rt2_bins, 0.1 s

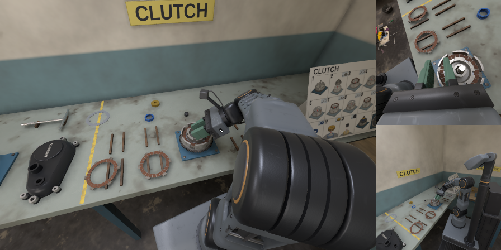R 335 -36 119, 29 75 -59, 91 -41 -7, 23. Base. Head -23 46. Camera 14 134 521, 64 -28 -72, -39 -92 0

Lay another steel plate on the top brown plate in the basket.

0 134 133 133 128 128 126 191 128 128 128 128 128
